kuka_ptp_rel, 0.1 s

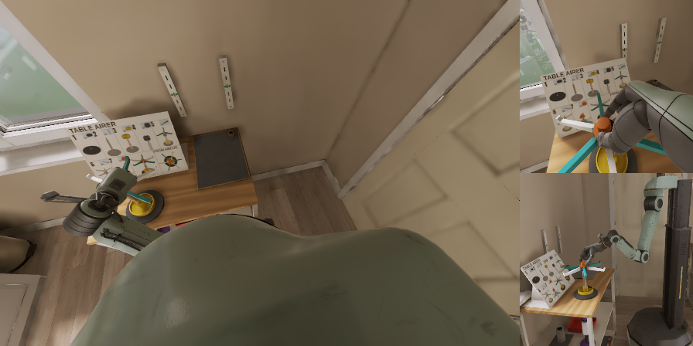R joints -39 15 117 -35 -89 88, 617 283 231, 50 45 -74, 67 -75 0, 17, tips 15 32 147, 21 82 150, 8 54 76, -14 52 67. Torso joints 597. Base. Camera 89 -33 822, 45 -25 -86, -49 -87 0

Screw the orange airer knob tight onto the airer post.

PTP_REL {A1 0.07, A2 0.61, A3 0.63, A4 0.07, A5 -0.99, A6 -0.74}
GRIP(31.0)
SET_thumb({thumb_x 1.0, thumb_y -2.9, thumb_z 0.2})
SET_index({index_x 0.0, index_y 2.9, index_z -0.2})
SET_middle({middle_x 0.0, middle_y 0.0, middle_z 1.0})
SET_ring({ring_x 0.0, ring_y -2.0, ring_z 3.0})
